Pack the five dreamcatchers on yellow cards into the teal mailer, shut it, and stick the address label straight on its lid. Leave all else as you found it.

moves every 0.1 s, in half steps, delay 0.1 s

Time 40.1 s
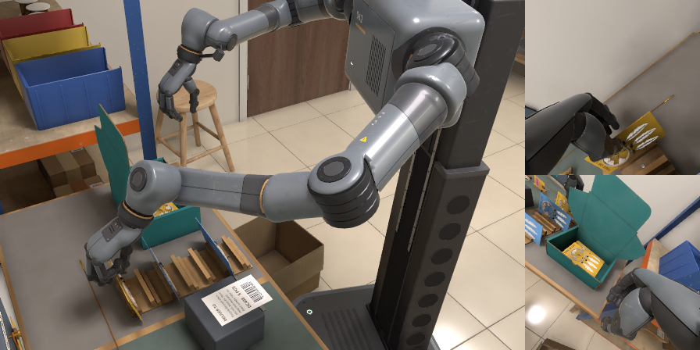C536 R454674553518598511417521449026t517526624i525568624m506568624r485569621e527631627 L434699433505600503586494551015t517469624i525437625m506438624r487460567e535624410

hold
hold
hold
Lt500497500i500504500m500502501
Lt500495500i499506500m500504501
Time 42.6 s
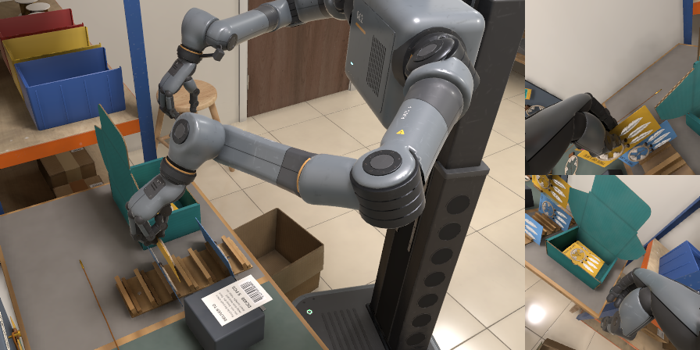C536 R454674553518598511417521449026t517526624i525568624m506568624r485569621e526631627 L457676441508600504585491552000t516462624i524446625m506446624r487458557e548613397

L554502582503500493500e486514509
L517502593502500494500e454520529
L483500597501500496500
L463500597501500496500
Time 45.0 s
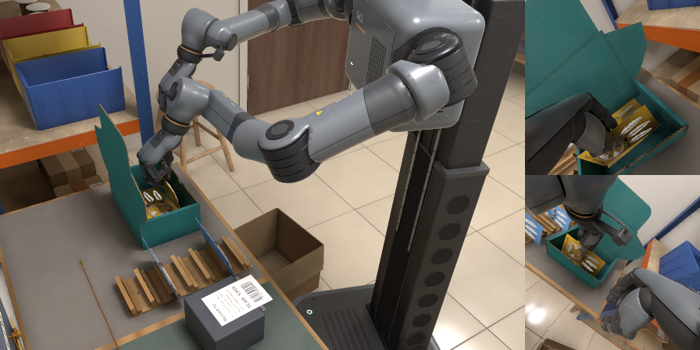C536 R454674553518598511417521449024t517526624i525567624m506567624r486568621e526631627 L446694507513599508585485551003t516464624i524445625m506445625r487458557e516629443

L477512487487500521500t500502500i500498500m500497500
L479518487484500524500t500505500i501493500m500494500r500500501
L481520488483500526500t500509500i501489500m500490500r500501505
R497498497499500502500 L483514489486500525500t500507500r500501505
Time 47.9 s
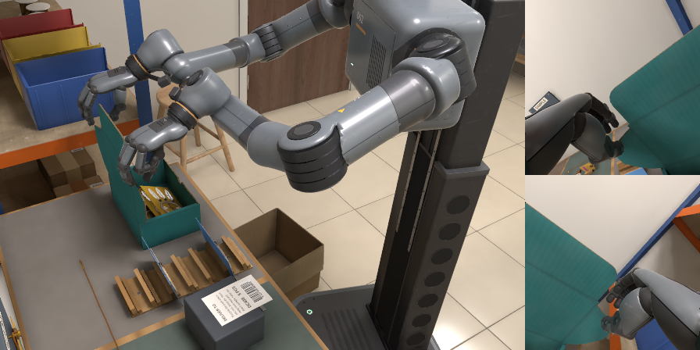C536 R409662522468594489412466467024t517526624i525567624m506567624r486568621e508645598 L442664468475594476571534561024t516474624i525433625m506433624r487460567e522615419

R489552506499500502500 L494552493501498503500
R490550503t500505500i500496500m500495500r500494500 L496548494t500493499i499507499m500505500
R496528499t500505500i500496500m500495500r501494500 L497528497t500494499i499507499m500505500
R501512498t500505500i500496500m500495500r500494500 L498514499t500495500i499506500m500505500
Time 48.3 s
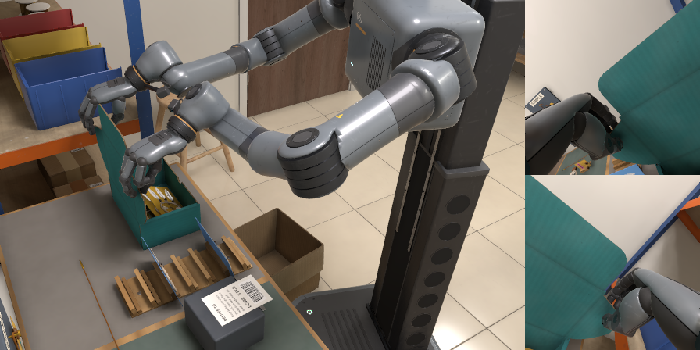C536 R407670523467594489412465467015t517531624i525563624m506562624r486563621e510648597 L441672467474594476570535562012t517467624i525439625m506438625r487460567e523619420

R500506500t500505500i500496500m500495500r501494500 Lt500499500m500505500
R500502500i500496500m500495500r500499499 Lt500503500i500505500m500505500
R502502501498502499500t500500499i500496500m500495500r500500499 L502502501502498501500t500499499i500502499m500501499
R505502504491508494500i500496500m500495500 L506502502509492506500t501492498i500503498m500502498r500500499e503500497
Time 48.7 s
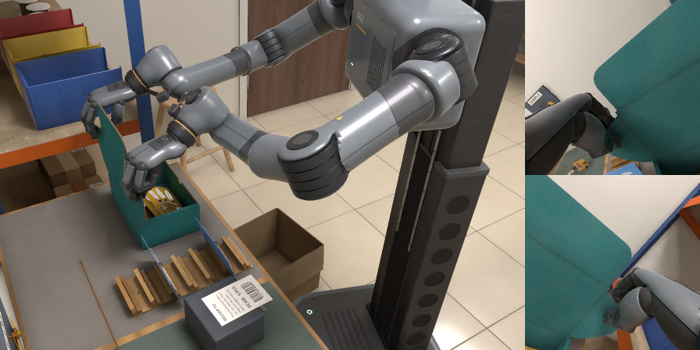C536 R407672523467594489413465467006t517535624i525558624m506556625r486558622e510648597 L441674467474594476570535562004t517465624i524445625m506443625r487460567e523620420

R510500508484514491500i500495500m500499500 L512500507515486510500t501486496i500505497m500504497r500500497
R515500510478518489500i500495500 L516498509518482514500t502484495i499507497m500507497
R520500510477522489500t501506499i500499499m500498499 L517498511522480515500t502486496r500500497
R520500508475522486500t501511497i500497498m500495498r500499500 L516500513524478516500r500500497
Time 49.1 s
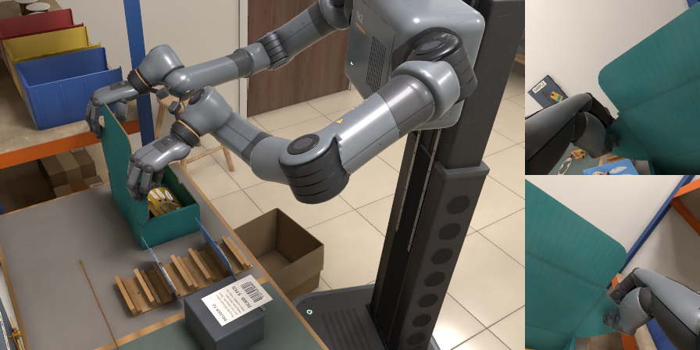C536 R409672524471594481408467478003t516534623i524553625m506554625r486559621e513651597 L443674468470594483562533571000t516462623i524447624m506443624r487460564e524622420

R520502504475522486500t502515495i500495497m500494497r500498499e519518497 L514502514524478516500r500500497
R519502501474524485500m500493497r500497499 L512502518526478517500r500500497
R520502497472524484500r500496499 L509502521527476517500m500508496r500500497
R522502494470524484500r500497499 L508504523527476517500e506528513
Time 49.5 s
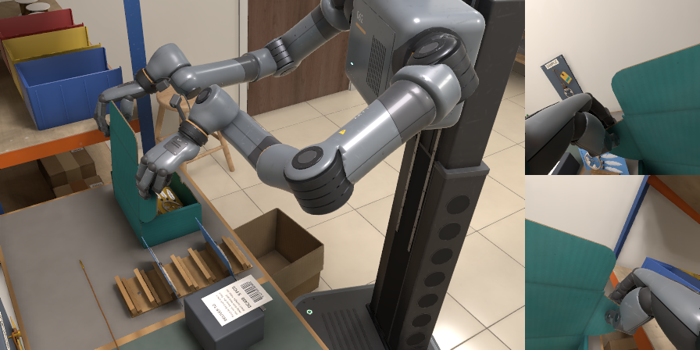C536 R413672525476592469403475500000t515538622i524552623m506554625r486559621e518655596 L446674471461592494545525586000t515460623i524447624m506443624r487460561e526628420

R522502489470524484500t505511497i500494497m500492496 L506504524529478518500t506489496r500499498e506526513
R520502487468524483500t505510497i499492497r500498499 L503502525531478519500e507528514
R520502482467524480500 L499504523533476520500i499510496m500507497r500499499e509530516
R521504480466526478500 L497506525535474520500e513540522
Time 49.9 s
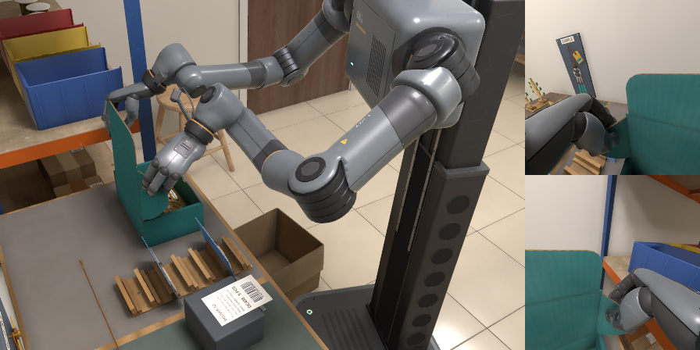C536 R417673525479586453403489523000t516540622i524555624m506554625r487556620e523660592 L447674475449586504526511596000t516459623i524444625m506445623r487459558e528634422

R519504480464526477500t502509497i499488495m500494498 L495506524537474521500t502490496i499511496m500502499r500499499e522558530
R515504478466526478500i499490496m500496498r500501500 L493506523537474521500e530570538
R513506473466524478500 L490508524538474519500e533570548
R513506468465524475500 L486508525538476519500e534566555
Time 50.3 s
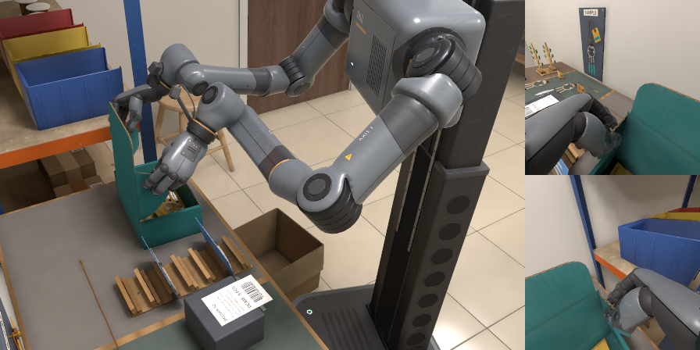C536 R420673523480575437410512543001t518538623i524557625m506554625r487556620e527665586 L447675478435575512505488599001t519460623i525441626m506445622r487458557e533645428

R511506466467522476500t500512496 L484510524536480519500t499487496i499513496m500506499e534558555
R508506469476512484500 L488510519523490511500e522536537
L491508518511500504500
L490506515
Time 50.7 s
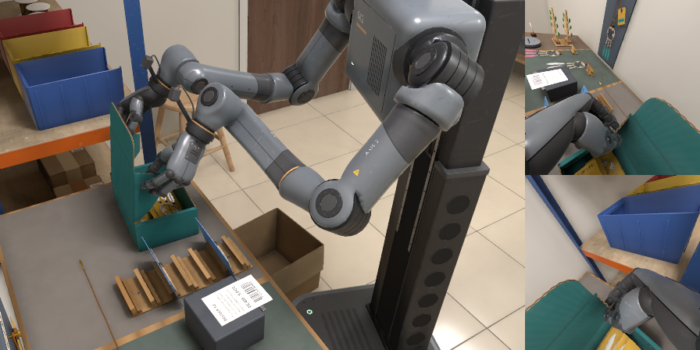C536 R421673521477564427422534553006t518538623i525560626m506561627r487557620e529667579 L445675480424564514489467594007t519462624i525438627m506440625r486458557e540656437

hold
R505504476 L490506515506508502500
R507504471 L487506523
R513504467496494499500 L486508529e503508519
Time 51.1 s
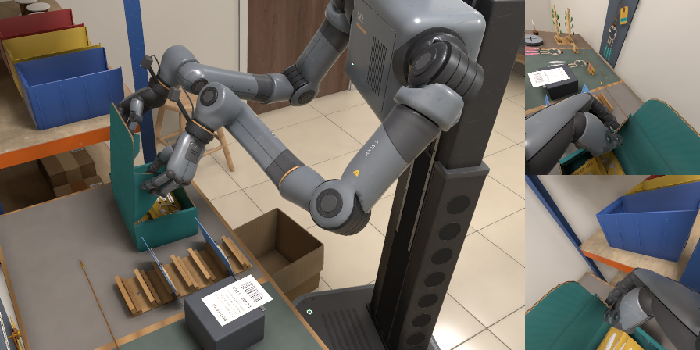C536 R421673521477564426423534554006t518538623i525561626m506561627r487557620e529667579 L445675480424564514488466593008t519463624i525437627m506440625r486458557e540657438

R524510471490502503500 L497516533501516507500e521520517
R532518478486508507500 L510524534499522513500e540530507
R537522483486502509500 L516530535499520514500e545532507
R535526484489492511500 L514534536497516512500e542530514
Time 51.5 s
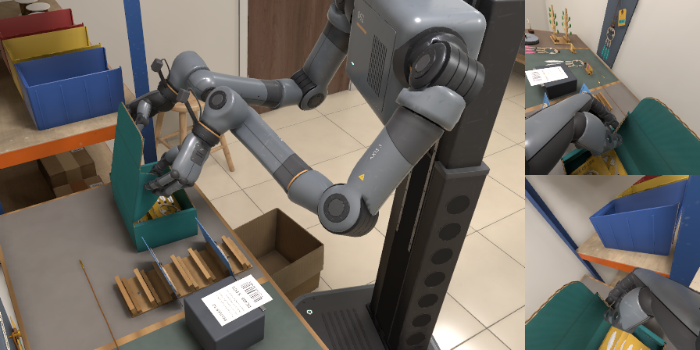C536 R425675521467559426426532559008t518539623i525563626m506563628r487557620e535670578 L448676482421560515494468595009t519462624i525434627m506438626r486458557e544660440

R530530484495486513500 L510536534492516510500e539526516
R526532484498484516500 L509538532488520508500e536522512
R522532489503482519500 L512538524484522507500e537518504
R520532493506478522500 L516538515479524504500e539516498
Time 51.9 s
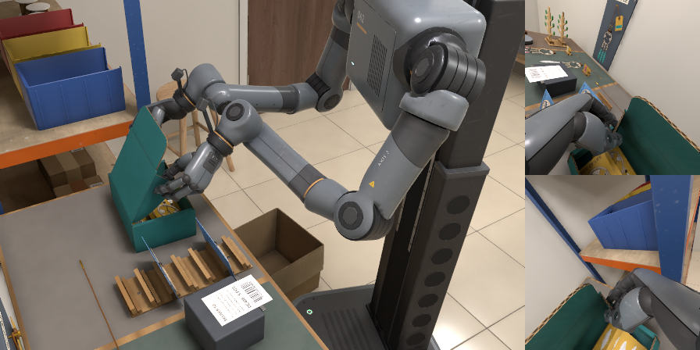C536 R430680523463554425420523555007t517539623i525564627m506561627r487557620e546673581 L452682485418556514501477597009t520461624i525432628m506441626r486458557e552666443

R516532498511476526500 L517536507473526502500e539512488
R514532503517474528500 L520536499470526501500
R510534506524472531500 L519536495464528499500
R508534507529472535500 L518536492458528498500
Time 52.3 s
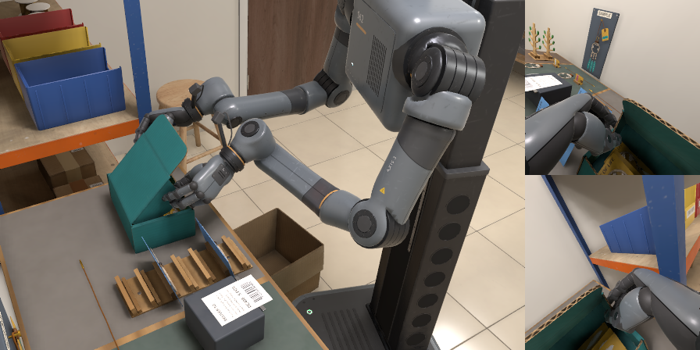C536 R433685527462555426411499545005t517539623i525562626m506558626r487557620e553673588 L457688485419557513515499599005t518461623i525435627m506443625r486458557e560668441

R509536504534474539500i499486495m500493497 L514538497450528495500t501486495i499518495m500506497
R508536501536476540500t500514495m500497499 L507536503449526493500e487484473
R505526498525484525500i499485495m500501501 L504526501468518494500t500486494m500501499e488488482
R502516494510490508500m500498499 L500516500t498486494m500501499
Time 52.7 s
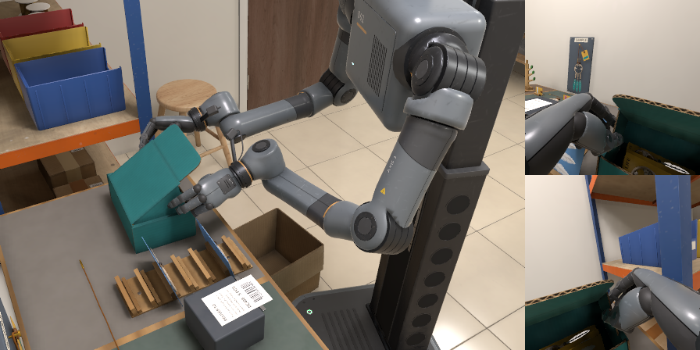C536 R435691529456560433410465527004t521536623i525563626m506551623r487557620e558672590 L460694484422562505531531590004t521462624i525435627m506449622r486458557e559666435

hold
Rt495515494i499484495
R499510493503496497500t496511496i499488497m500499500 L497510501500504496500t497489496i499513496
R496504494497498490500t499504499i500496499m500501501 L498504499508500497500t499496499i500504499
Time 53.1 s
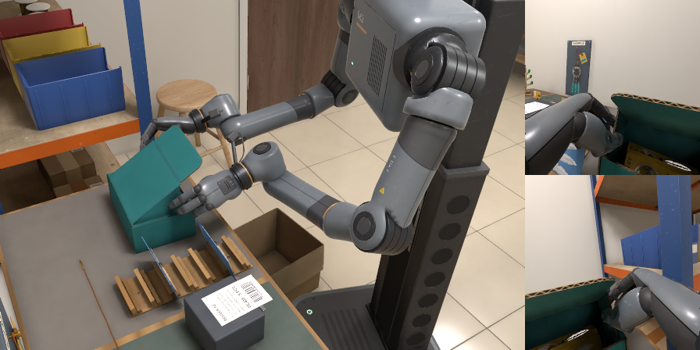C536 R435691529456560434411463526003t521536623i525564626m506549622r487557620e559673589 L460695484422562505531532589004t522462623i525436627m506449622r486458557e559666434

R496498494490502483500t500499500i500501500m500502501 L498498499518496498500t500501500i500499500m500499500
R493490495483508474500t500498500i500502500m500503500r500502500 L496490499530492499500t500501500i500498500m500498500
R491482494475514464500t500498500i500503500m500503500r500503500 L494482498540486501500t500501500i500498500m500497501
R491476494471516458500t500498500i500503500m500503500r500504500e466492514 L495478496546482503500t500502500i500498500m500497501e512508513
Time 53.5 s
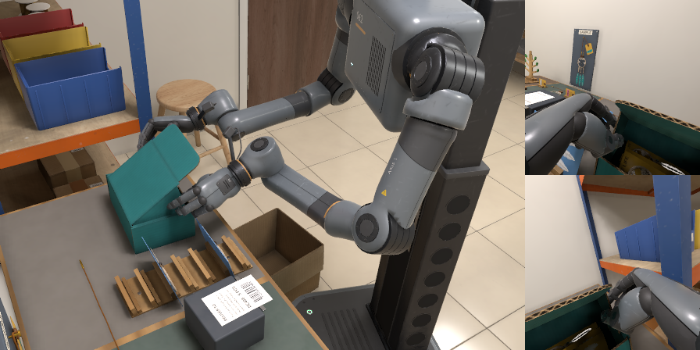C536 R434691528460560431409477533006t521535624i525565626m506551623r487557620e557672590 L460694483421561509527520594007t522464624i525434627m506448621r486458557e561667435

R491476494470518458500t499494500i500504500m500508501r499506500e465494506 L493478495548480504500t499506500i501495499m500493501r500501502e520514525
R489478496474516464500t498489500i501506499m500514500r499511501 L491478494542482504500t498511500i501493498m500485501r500501505e527520539
R493482497481512473500t497487500i501507499m500521500r499512501 L496482494532486502500t497514500i501492498m500478501r500502506e530520544
R504484501491506486500t497492500i500505499m500514501 L506484500517492500500t497510500i500496499m500486502r500501506e525514534
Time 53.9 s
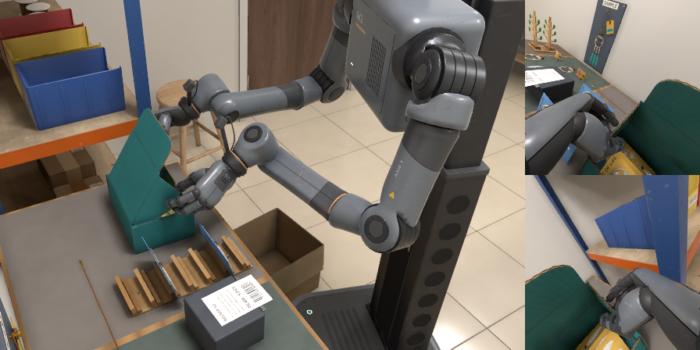C536 R432685527468553422413515547024t520527624i526570626m506563624r486567620e550671591 L458688483418554518512485598023t520472624i526428626m506436623r487459560e565670441

R518484509i500502499 L519486507m500495501r500501505e523510524
R533480520500502500500t498499500m500500501 L534482518t498502500i500501500e523508513
R540478523 L540478523r500500502
R526484515 L528484516
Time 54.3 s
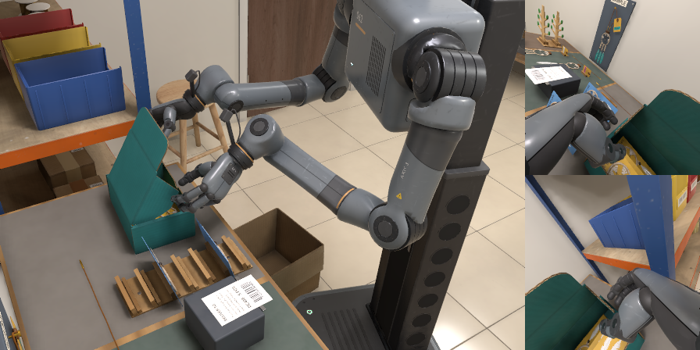C536 R437681529468553421415520548036t517521624i526573625m506573625r485573621e552671593 L463684485417553519510480598037t517479624i526426625m506427624r487460566e571673446

R509494504
hold
Li500501500
R500500500502498501500t500503500i500498500m500497500r500498500 L501500498498500499500
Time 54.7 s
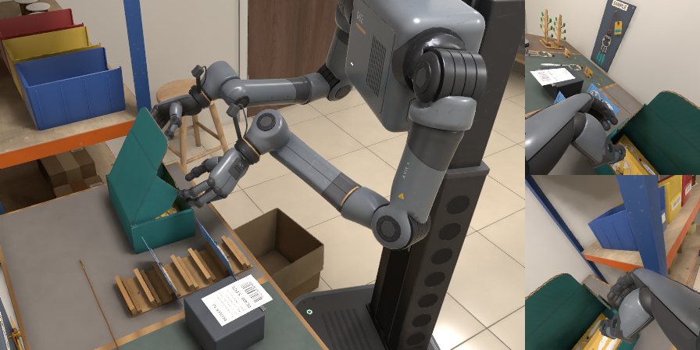C536 R439680530468553421415520548036t517520624i526573625m506573625r485573621e555671594 L465683486417553519510480598037t517480624i526426625m506427624r487460566e573673447

R500496504508490507500t500506500i500496500m500494500r500495500 L505496498488506493500
R500494506516482513500i500496500 L507494494477514487500
R500494506520480514500t500505500i500496500m500494500r500495500 L506492491474516483500
R500494506522480515500t500504500i500496500m500494500r500496500 L506492491473516483500
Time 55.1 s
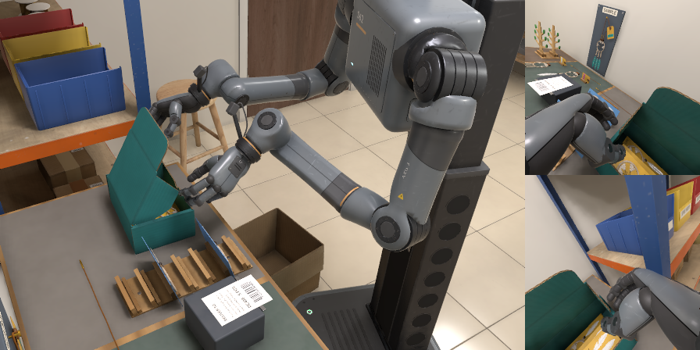C536 R439679531471557423410511542026t517526624i526570625m506567625r485569621e554669598 L466682485422560518515490598037t517480624i526427625m506427624r487460566e572673445

R500494506522478515500t500504500i500496500m500494500r500496500 L506492491472516484500e484490476
R500492506519478516500t500504500i500496500m500494500r500496500 L507494492472516484500e482488476
R500492506519478516500t500504500i500495500m500494500r500496500 L506494491473516483500
R500494506520480514500t500504500i500495500m500494500r500496500 L506494491473518483500
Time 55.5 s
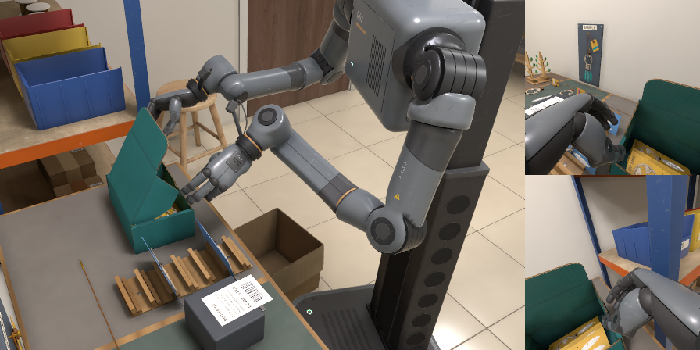C536 R439678533476566429404494527016t517530624i525565625m506560625r486564621e551664606 L468681483432573512527509596037t517480624i526427625m506427624r487460566e568671441

R500494506520480514500t500505500i500495500m500494500r500496500 L506492491473516483500
R500494506521478517500t500505500i500495500m500494499r500496500 L507494492473516483500
R500494506521478517500t500505500i500495500r500495500 L507494494473516483500
R500494506520480514500t500505500i500495500r500495500 L507494494473516483500e480488479
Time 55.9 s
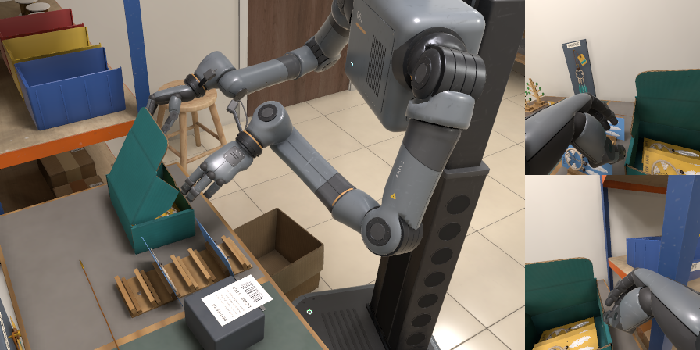C536 R439677534478573435403481512005t517535624i525560625m506553625r486559621e547658614 L469681481442581505539522589037t517480624i526427625m506427624r487460566e565669437

R500492506520480514500t500505500i500495500m500499500r500495500 L505492493473516483500e478486478
R500494504520478514500t500505500i500495500r500495500 L506494491473516483500e482486480
R500494504519478516500t500506498i500496499m500498500 L505494493474518485500
R501494507519480516500t502515494i499491496m500495498 L504496491474520485500
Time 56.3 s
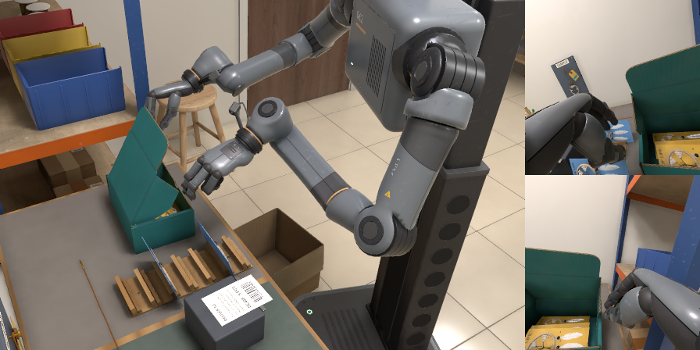C536 R439676536479581445406468490000t517541624i524554625m506551625r487552621e542651621 L471679479454589492555535576037t517480624i526427625m506427624r487460566e561666433

R501494507522480515500i499492497m500496498 L502496490476522484500
R500492504522478515500t501508497i500495498m500498499 L498496488476522484500
R500494504520478514500t500502500i500498500m500499500 L493498486479526487500
R500494504520480514500t500501499i500498499 L487500484485530490500
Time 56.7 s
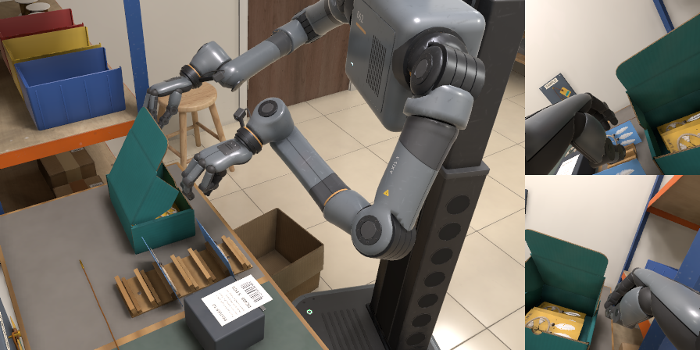C536 R439674537476586455413461470000t517543623i524553625m506551624r487551621e538642626 L471679477462591482570540558037t517480624i526427625m506427624r487460566e559662428

R502494505520480514500m500499499 L482500480489532489500e501468449
R502488505522478515500i500499499 L478500478491534490500e502464447
R499476502523480513500i500499499 L477502478495536491500e508462447
R498462499522486511500 L475502477499536493500e514460449
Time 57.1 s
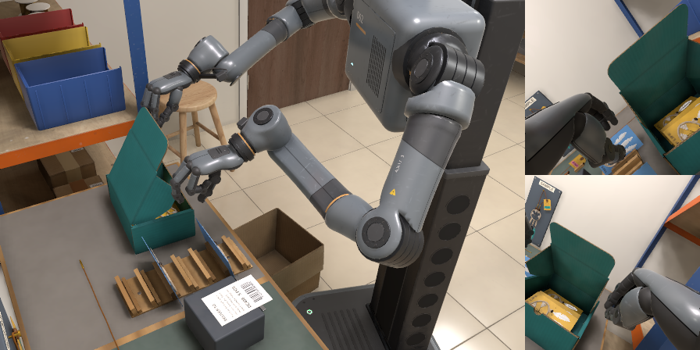C536 R439672539473590465424458451000t516541623i524553624m506550624r487551621e534633630 L467679472465592484585538535037t517480624i526427625m506427624r487460566e559656418

R497442497519494506500i500498500 L471502476500536494500e513456451
R497426490515502500500t501504500 L471502476502536494500
R497418480512510496500e463448496 L471502476502536494500
R500418468509516493500 L470504477503536493500
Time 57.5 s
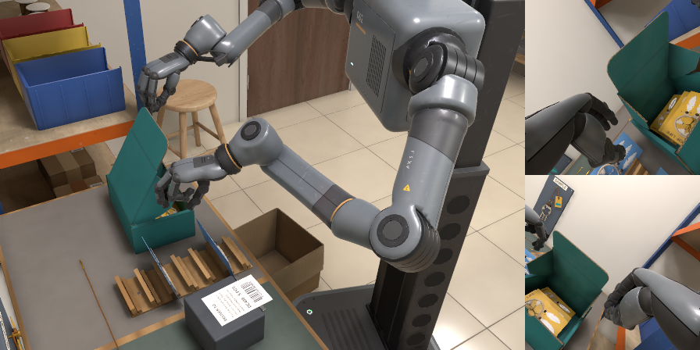C536 R438659538471593476426463444000t517542623i524553625m506551624r487551621e528621632 L461680468467594493594534511037t517480624i526427625m506427624r487460566e561647408

R510428454506516491500i500497499m500499500 L468504478503536493500
R520444439504514495500t500503499 L465504480502536494500
R530466426503510497500i500498499m500499500 L462506483502536494500
R538484416501506498500t500502499 L458508487500536496500
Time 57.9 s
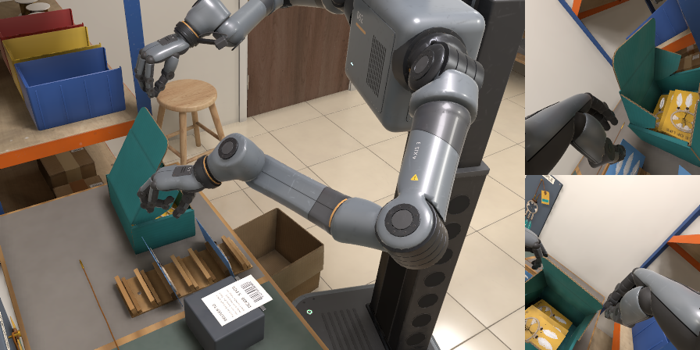C536 R441645527473595484419468451000t517542624i524553625m506551625r487551621e518618627 L454681463472596503595529486037t517480624i526427625m506427624r487460566e561637401

R541494413500504500500i500498499 L450510495501536496500
R541498413500504500500t501503499 L442512505501536496500
R541498413500504500500i500497499e452532427 L429516517501536498500
R539498419499504502500e456522426 L422518527501534498500
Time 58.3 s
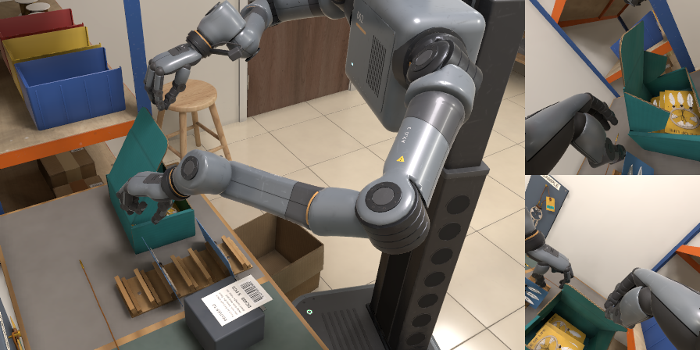C536 R450644508473595485417469454000t517542623i524553625m506551625r487551621e508627614 L443684463476597510588526460037t517480624i526427625m506427624r487460566e551628400

R524498449 L437514522500524500500
R509498484 L460506514500514500500
R502500501500500500500 L476506512500510500500e459466522
L479504515500512500500e458454524
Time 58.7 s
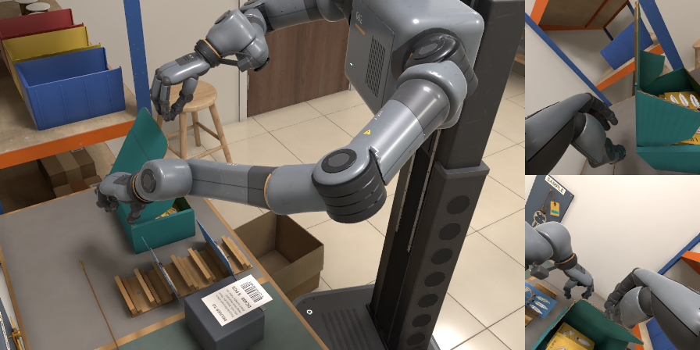C536 R454644499472595485416468455000t517542623i524553625m506551625r487551621e502630604 L431687467479597514581526447037t517480624i526427625m506427624r487460566e536619406

L476508512500510500500e453450531
L471510508500510500500e455452536
L470512512500510500500e458474541
L463530533500512500500e467536551
